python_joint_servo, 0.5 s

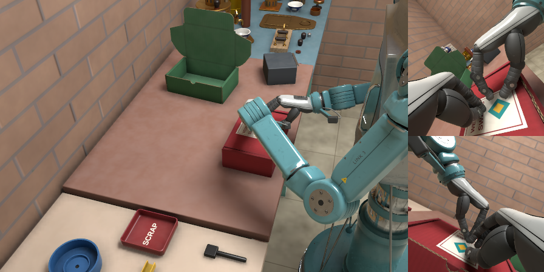R joints -8 14 -43 120 -51 -39 71, 395 -21 87, 56 35 -76, 82 -5 58, 9, tips 17 38 123, 21 62 125, 4 62 125. L joints 29 18 -38 103 55 -62 -31, 443 -3 85, 9 -25 -96, -31 91 -27, 0, tips 13 -48 121, 21 -50 125, 3 -50 124. Torso joints 304. Base. Camera 235 942 849, 28 -72 -64, -94 -33 -5
right.servo_j([-0.135, 0.252, -0.759, 2.102, -0.897, -0.678, 1.244])
right.gripper.move(0.009)
right.move_thumb(0.017, 0.038, 0.123)
right.move_index(0.021, 0.062, 0.125)
right.move_middle(0.004, 0.062, 0.125)
left.servo_j([0.514, 0.321, -0.660, 1.797, 0.954, -1.080, -0.547])
left.gripper.move(0.000)
left.move_thumb(0.013, -0.048, 0.121)
left.move_index(0.021, -0.050, 0.125)
left.move_middle(0.003, -0.050, 0.124)
torso.move(0.304)
base.move(0.000, 0.000, 0.000)

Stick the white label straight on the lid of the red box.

right.servo_j([-0.112, 0.259, -0.777, 2.174, -0.827, -0.753, 1.166])
right.gripper.move(0.032)
right.move_thumb(0.013, 0.017, 0.125)
right.move_index(0.021, 0.067, 0.126)
right.move_middle(0.004, 0.067, 0.125)
left.servo_j([0.532, 0.317, -0.633, 1.855, 0.946, -1.156, -0.496])
left.move_thumb(0.019, -0.069, 0.111)
left.move_index(0.019, -0.032, 0.117)
left.move_middle(0.005, -0.044, 0.121)
